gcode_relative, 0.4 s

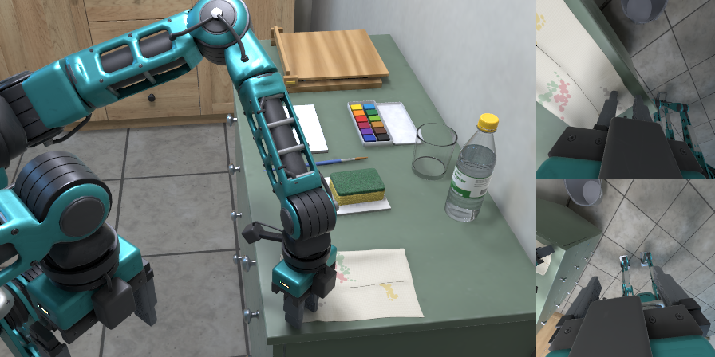R 405 63 1047, 0 0 -100, 0 -100 0, 94. L 454 363 833, 0 0 -100, -2 -100 0, 30. Camera 754 -111 1571, -47 60 -64, 78 62 1

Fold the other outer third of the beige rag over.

T2 G91 G1 X0.0 Y4.8 Z-0.2 A-0.1 B-0.2 C-0.1 S10.6
